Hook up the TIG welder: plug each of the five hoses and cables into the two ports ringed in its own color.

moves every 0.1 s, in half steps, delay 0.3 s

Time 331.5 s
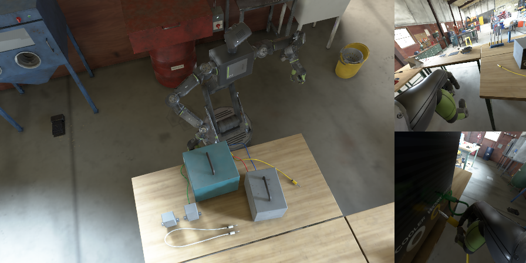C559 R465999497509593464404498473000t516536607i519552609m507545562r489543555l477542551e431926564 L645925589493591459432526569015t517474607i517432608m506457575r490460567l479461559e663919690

R496506497
R494508497
R494508497
R496506497
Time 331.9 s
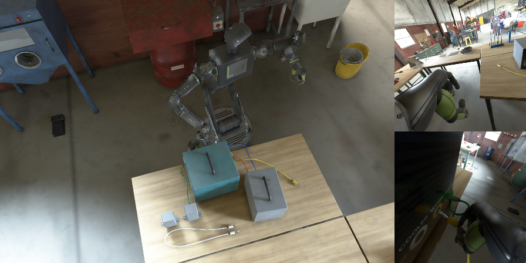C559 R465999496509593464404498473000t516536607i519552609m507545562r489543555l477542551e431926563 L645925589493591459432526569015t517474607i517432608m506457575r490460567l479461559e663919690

hold
R500498498
R501496496
R501496496
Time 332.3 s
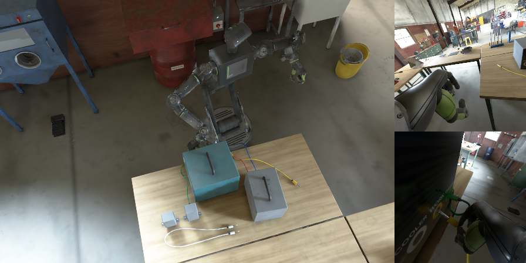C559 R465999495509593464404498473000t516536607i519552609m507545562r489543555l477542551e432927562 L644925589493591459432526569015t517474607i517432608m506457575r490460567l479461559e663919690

hold
hold
hold
hold
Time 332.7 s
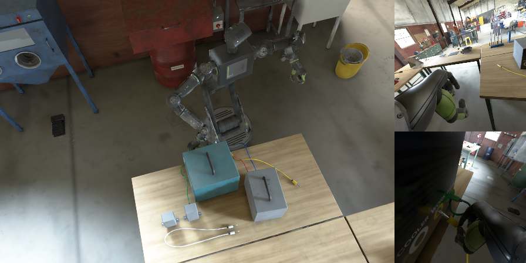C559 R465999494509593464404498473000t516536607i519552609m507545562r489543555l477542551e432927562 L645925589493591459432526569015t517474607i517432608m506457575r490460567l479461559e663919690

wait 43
R500488498
R500476498498500500500
R500470498496500499500
R501468494492498499500e493484505
R502468490490498498500
